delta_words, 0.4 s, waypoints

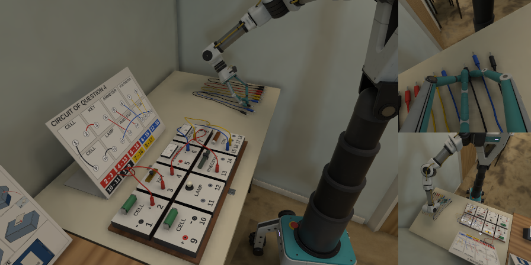R 236 700 1171, 60 70 -39, -80 54 -25, 14, tips 0 0 198, 17 10 197, 18 -10 178. Base. Camera 711, 0 60 80, 100 0 0

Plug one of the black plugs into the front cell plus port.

R left 7 up 83 near 21 tipleft 1 close 13t500498499i490494497m500500500 B500500500
